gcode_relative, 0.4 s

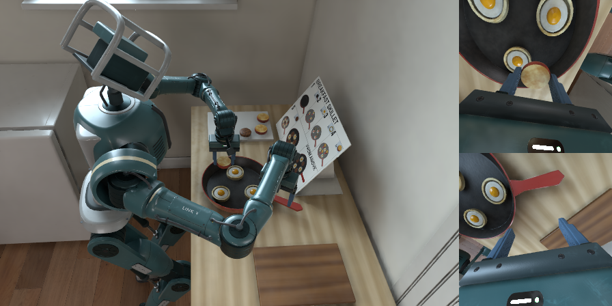R 489 -156 143, 1 1 -100, 81 -58 0, 90. L 356 87 82, 1 1 -100, -99 13 0, 56. Base. Camera 190 -853 1068, 14 70 -70, 99 -16 3

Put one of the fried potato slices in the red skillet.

T1 G91 G1 X23.5 Y-63.9 Z0.2
T2 G91 G1 X-13.5 Y-28.0 Z-15.1 A-0.1 B-0.2 C-11.0 S54.0
